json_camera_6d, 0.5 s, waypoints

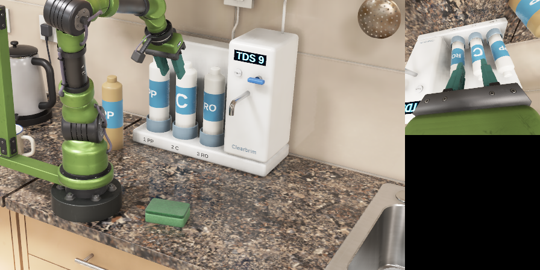R -78 -168 1767, 21 62 75, -88 -22 42, 38. Camera 831, 3 -91 -40
{"arm": {"position": [-0.078, -0.168, 1.767], "rotation": [-0.430, 0.750, -0.503, -0.879, -0.220, 0.423], "gripper": 0.038}}

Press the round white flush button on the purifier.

{"arm": {"position": [-0.024, -0.153, 1.710], "rotation": [-0.481, 0.776, -0.408, -0.829, -0.250, 0.501], "gripper": 0.000}}
